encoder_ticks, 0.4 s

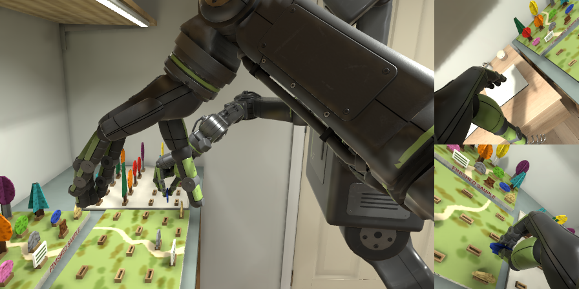R joints 86 48 -96 125 40 -71 79, 476 -123 939, 12 3 -99, 98 15 13, 0, tips 14 39 123, 25 50 125, 6 52 125, -10 41 56, -22 42 52. L joints 113 89 -75 126 -89 92 -143, 359 360 1140, 0 0 -100, -100 0 0, 96, tips 15 12 123, 21 -106 124, 4 -106 125, -13 -107 122, -28 -104 102. Torso joints 409. Base. Camera 239 682 1282, 12 -96 -24, -99 -13 2
3032,2590,957,3466,2502,1245,2943,0,14,39,123,25,50,125,6,52,125,-10,41,56,-22,42,52,3337,3057,1199,3482,1032,3091,425,96,15,12,123,21,-106,124,4,-106,125,-13,-107,122,-28,-104,102,409,0,0,2048

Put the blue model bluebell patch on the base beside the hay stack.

2999,2512,956,3449,2462,1203,2993,0,21,76,101,17,29,114,4,34,113,-10,43,56,-21,42,51,3338,3056,1200,3483,1033,3092,426,96,15,12,123,21,-106,124,4,-106,125,-13,-107,122,-28,-104,102,409,0,0,2048
